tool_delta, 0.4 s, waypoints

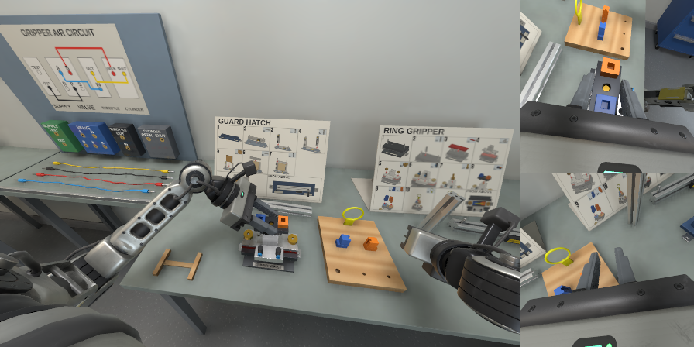R 362 349 220, 41 58 70, 86 0 -50, 24. L 28 358 267, 78 62 -9, -12 0 -99, 40. Base. Head 22 38. Camera 494, 0 61 79, 100 0 0

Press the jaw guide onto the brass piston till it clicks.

R500500500 L487500510500500500490 B500500500
